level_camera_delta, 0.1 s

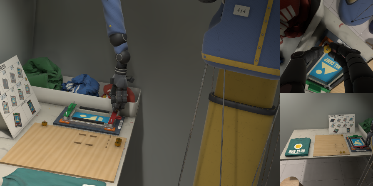R -16 729 2179, 0 100 0, 48 0 -88, 13, tips 0 -19 176, 15 17 178, -15 16 178. Camera 803, 4 28 96, 99 -15 0

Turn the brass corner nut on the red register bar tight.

R501499501500550500487t500512495i500491497m500491497
